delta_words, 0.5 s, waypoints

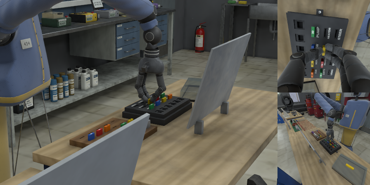R 53 552 1864, -2 100 2, -88 -2 47, 3, tips 0 -13 175, 15 13 177, -15 12 177. Base. Camera 624, 0 27 96, 100 -1 0

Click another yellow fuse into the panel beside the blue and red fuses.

R down 7 close 3t500525486i500479490m500479490 B500500500
